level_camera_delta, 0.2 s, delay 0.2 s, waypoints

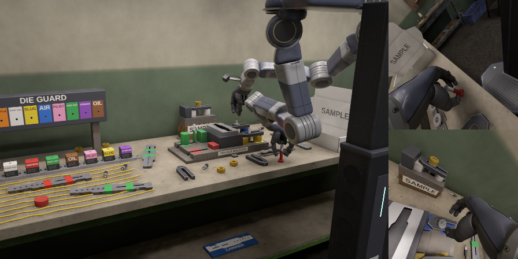R 202 364 1610, 0 100 0, -21 0 98, 36, tips 15 21 124, 24 72 125, 7 73 125, -10 40 66, -21 39 59. L 356 478 1361, 0 100 -1, -98 0 -18, 26, tips 15 -26 124, 24 -68 125, 6 -67 125, -10 -40 66, -22 -39 59. Base. Camera 518, 0 27 96, 100 -1 0

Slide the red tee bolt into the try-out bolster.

R501500500500499500501t500500500i500500500m500500500r500500500l500500500 L500499500500502500501t500500500i500500500m500501499r499500500l500500500 B500501500
